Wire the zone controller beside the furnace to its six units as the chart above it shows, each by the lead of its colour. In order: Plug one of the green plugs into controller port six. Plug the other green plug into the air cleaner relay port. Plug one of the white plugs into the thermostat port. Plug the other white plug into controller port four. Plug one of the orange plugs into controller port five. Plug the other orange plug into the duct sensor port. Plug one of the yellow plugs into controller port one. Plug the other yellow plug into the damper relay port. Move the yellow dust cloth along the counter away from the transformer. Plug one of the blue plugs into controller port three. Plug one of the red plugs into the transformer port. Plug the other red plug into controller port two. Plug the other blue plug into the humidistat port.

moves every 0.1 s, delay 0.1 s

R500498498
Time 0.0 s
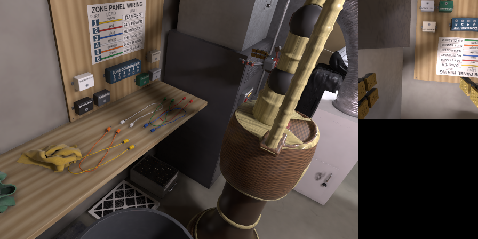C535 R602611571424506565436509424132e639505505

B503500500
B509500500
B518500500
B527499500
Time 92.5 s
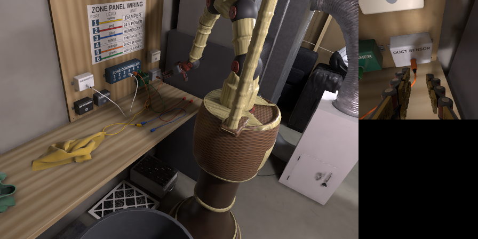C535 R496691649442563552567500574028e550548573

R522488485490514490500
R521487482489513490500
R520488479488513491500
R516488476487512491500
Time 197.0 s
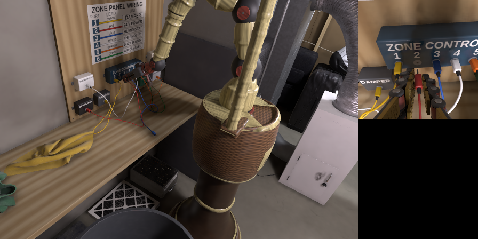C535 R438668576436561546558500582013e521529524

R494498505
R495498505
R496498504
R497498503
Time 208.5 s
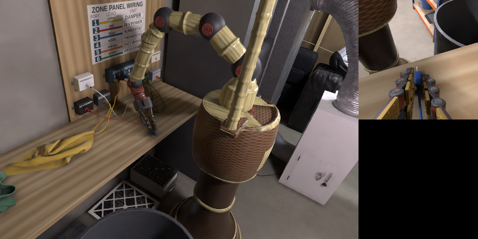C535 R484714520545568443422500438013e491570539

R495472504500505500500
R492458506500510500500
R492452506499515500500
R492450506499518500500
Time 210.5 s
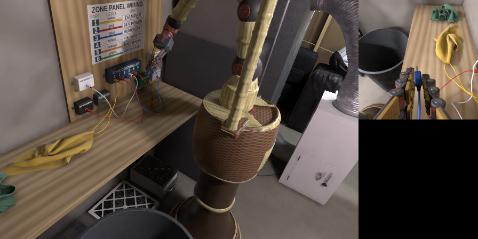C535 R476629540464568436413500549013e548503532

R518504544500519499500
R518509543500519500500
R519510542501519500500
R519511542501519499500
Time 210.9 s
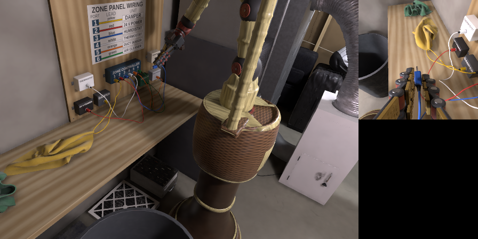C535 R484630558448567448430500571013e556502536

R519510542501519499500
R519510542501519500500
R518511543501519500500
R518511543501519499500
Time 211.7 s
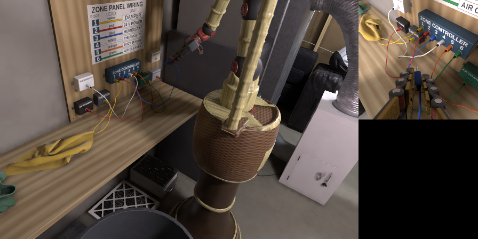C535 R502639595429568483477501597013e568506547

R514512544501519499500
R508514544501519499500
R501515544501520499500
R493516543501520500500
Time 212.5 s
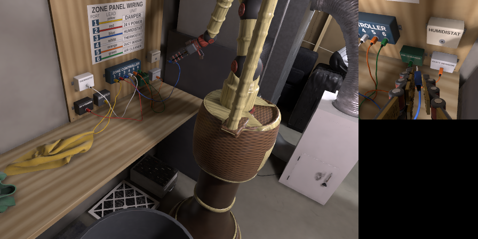C535 R505652632430568523532501595013e566517559

R468516528501518500500
R472514522501514499500
R478510516501508500500
R488505507
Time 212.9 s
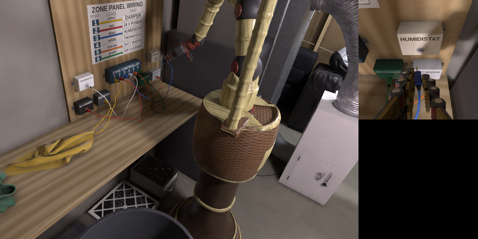C535 R493660645438568539554500584013e556524563

R496500500500501500500
hold
hold
R499499498
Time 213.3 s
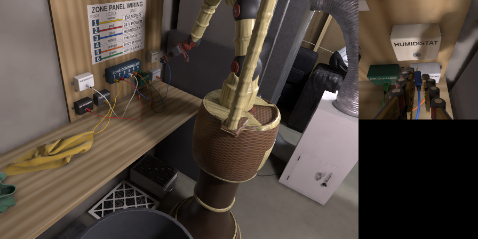C535 R490661647440568541556501583013e554526563

hold
R499499498
R498499497
R499499497501500500500
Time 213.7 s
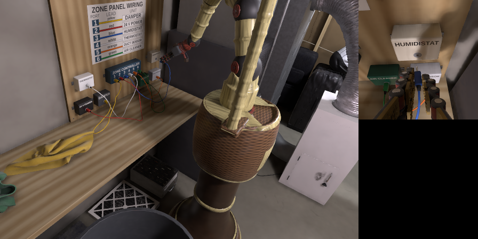C535 R490662647440568541556500583013e554526564

hold
hold
hold
R498496501
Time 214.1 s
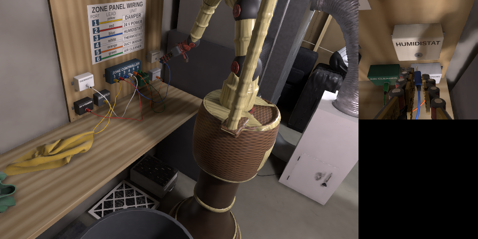C535 R489662647440568541556500583013e553527563

R495494503500501500500
R493494504500502500500
R493496504
R493497504500501500500
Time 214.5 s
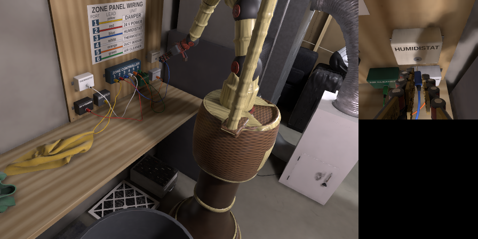C535 R487661649440568542557500582013e552526563

R493497503
R494497503
R495497502
R496498501
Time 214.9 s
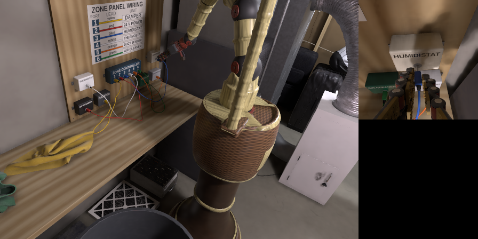C535 R484660651441568542558500581013e551527564

R496498500
R497498500
R497498500
hold
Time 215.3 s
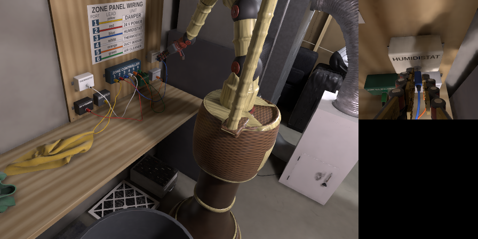C535 R484660652441569542558500581013e550528565

hold
hold
R497498500
R494498501
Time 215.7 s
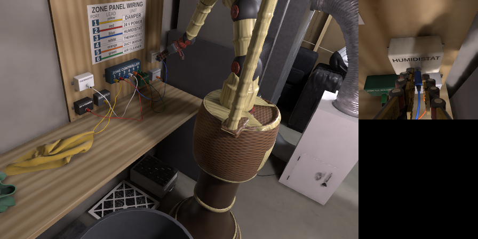C535 R483660652441569542558500581013e550528565

R492498503
R491498504
R490498504
R490498504
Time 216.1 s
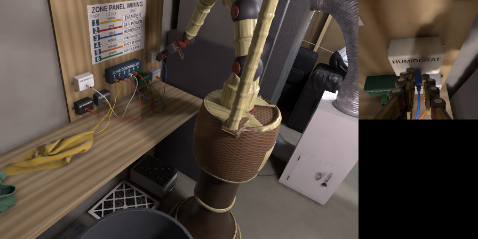C535 R482660653441569542558500581013e549528565

R493498503502500502500
hold
hold
hold
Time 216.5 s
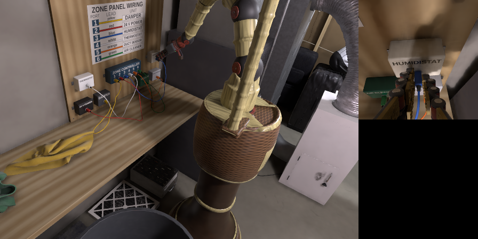C535 R481661653441569543559500581013e548529566

R496498502
R499498500
R500498499
R501497498
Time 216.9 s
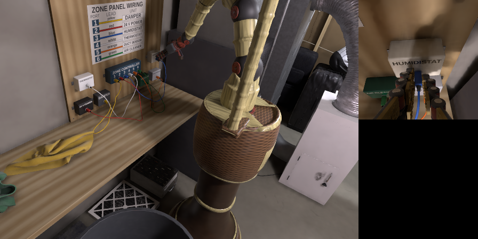C535 R481661653441569543558500581013e548529565

hold
hold
R501497498500500501515
hold
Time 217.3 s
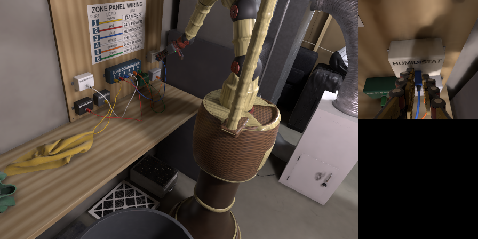C535 R482661653441568543558500581013e549528565

hold
hold
hold
R501498498
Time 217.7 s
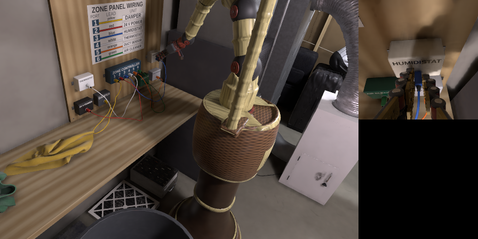C535 R482660653440568543558500581014e549528565

hold
hold
hold
hold
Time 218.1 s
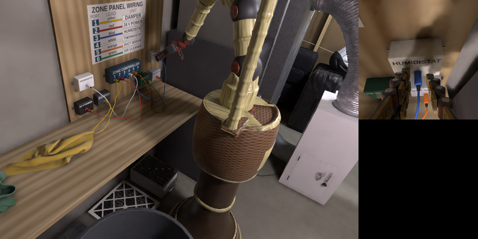C535 R482660653440568543558500581028e549528565

hold
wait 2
R502497498
hold
R501497498
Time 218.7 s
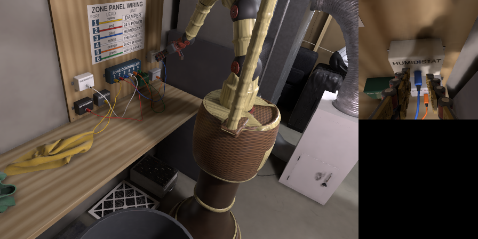C535 R482660653440568543558500581028e549528565

hold
hold
R510491492
R520483486
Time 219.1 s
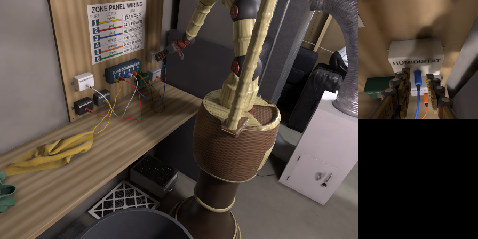C535 R482660652440568543558500581028e550528565

R532476479
R539475475500499500500
R542476473
R543479473500498499500
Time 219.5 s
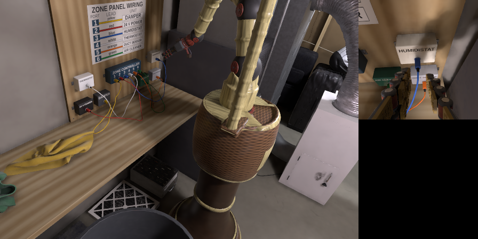C535 R493652645440567543558500581028e557519557

R542483472
R541485473
R534488477499499500500
R525491483
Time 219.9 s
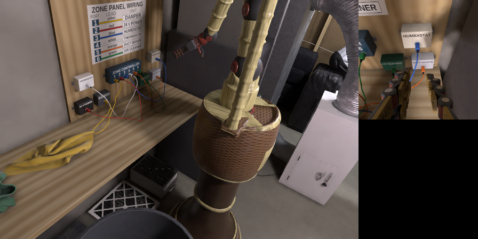C535 R513644632440568542557500582028e568509547

R513496491
hold
R500499499
hold
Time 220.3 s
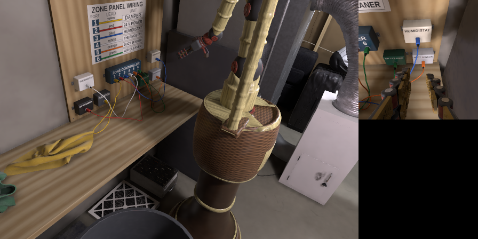C535 R517643629439568541556500583028e571507544

R501498497
R497500495
R492502493
R487504491
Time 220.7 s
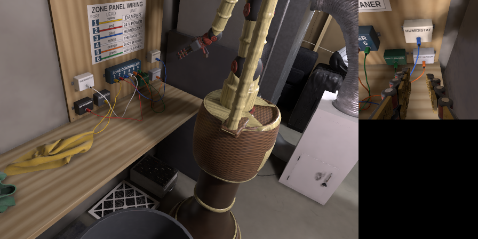C535 R516643628439568541556500583028e571507544

R484506489
R483506489
R482505489
R483506488
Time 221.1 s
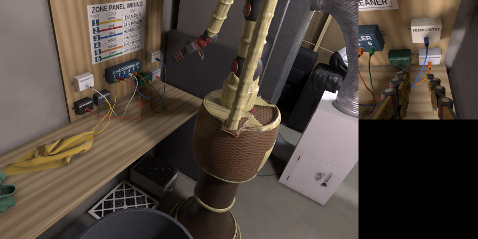C535 R509646625440568541556500583028e567508544

R483506488
R483507488
R483506488
R483507488
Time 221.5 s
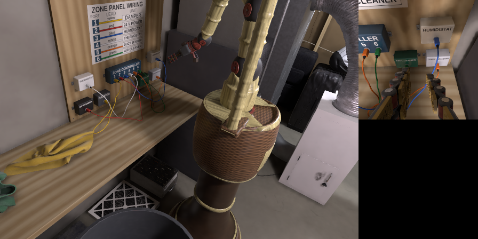C535 R501650621440568541556500583028e563511543

R483506489
R483506489
R482506488
R482506488
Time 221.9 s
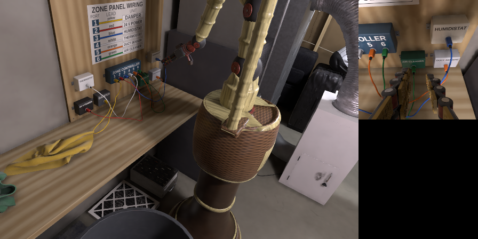C535 R494653617440568541556500583028e558513543

R483507488
R483506488
R483506488
R483506489
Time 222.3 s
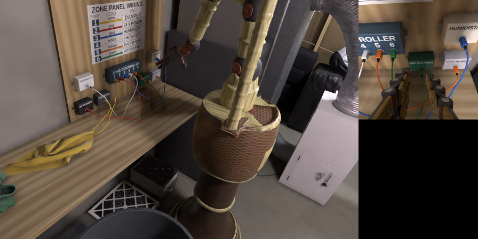C535 R485657613440568541556500583028e553516542

R483506489
R483507489
R483506489
R483506489
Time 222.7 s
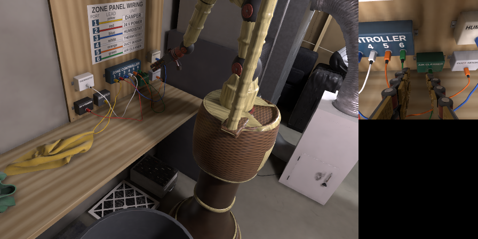C535 R477660609440568541556500583028e548519541

R484507489
R483507489
R483506489
R483506489
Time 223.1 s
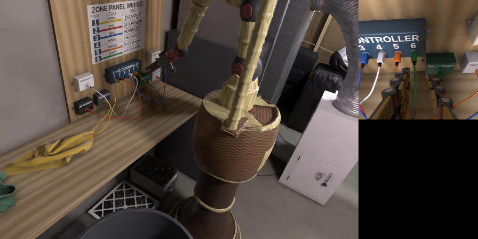C535 R470664605440568541556500583028e543522540

R483506489
R484506489
R484505490
R487504491
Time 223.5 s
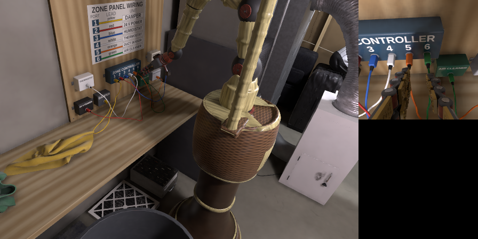C535 R462667601440568541556500583028e537525539

R491503494
Re505512489
R500499499500500500500
hold
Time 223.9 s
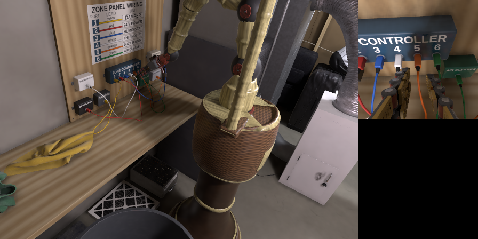C535 R458669599440568541556500583028e535528537

hold
hold
hold
R501499501
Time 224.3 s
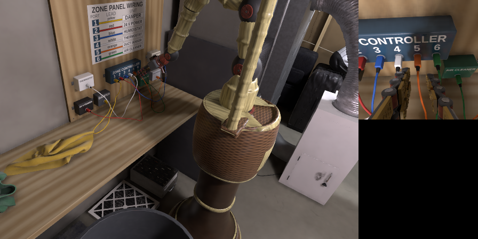C535 R458669599440568541556500583028e535528537

hold
R502498501
hold
hold
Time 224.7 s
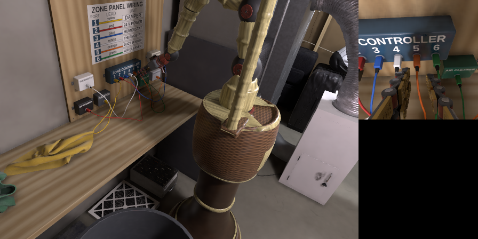C535 R458669599440568541556500583028e536528537

hold
R510492494
R521484487
R532477480
R539475476
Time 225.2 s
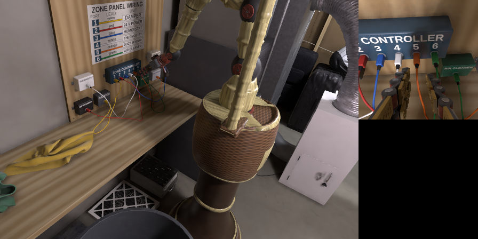C535 R462666597440568541556500583028e539525535

R543476474
R544480474
R543484474
R541486475
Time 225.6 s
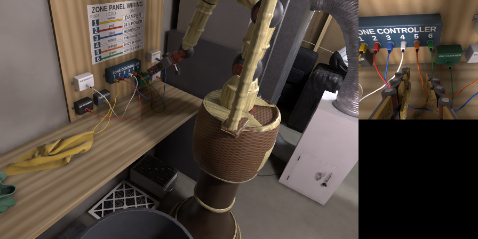C535 R478656586439568541556500583028e552514525

R534488479
R526491485
R514495492
hold
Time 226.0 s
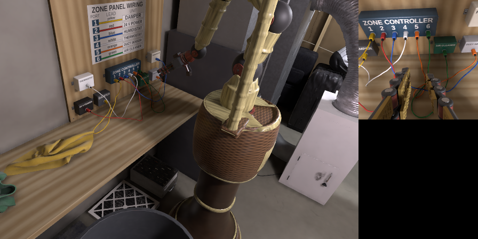C535 R492652576439568541556500583028e562508516

R501500500
hold
hold
hold
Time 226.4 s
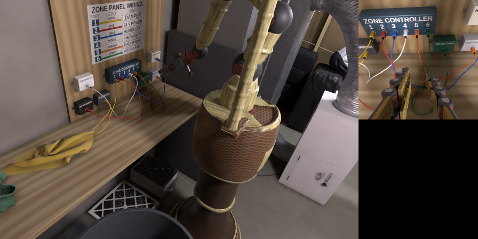C535 R493652576440568541556500583028e562508516

R503497499
R503497499
hold
hold
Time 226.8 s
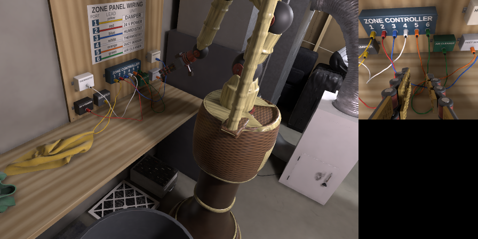C535 R493651575440568541556500583028e563508515

hold
hold
hold
hold
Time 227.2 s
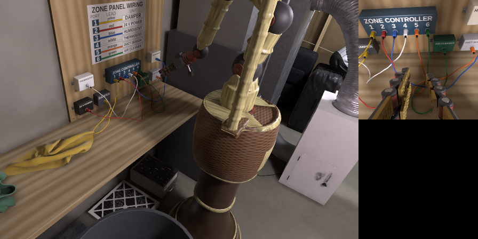C535 R493651575440568541556500583028e563508515

hold
hold
hold
hold
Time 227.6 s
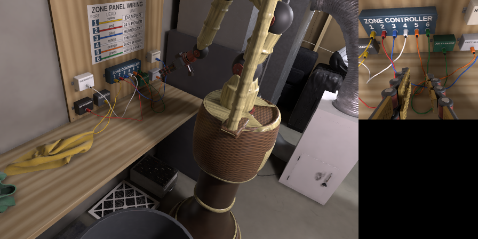C535 R493651575440568541556500583028e563508515

done
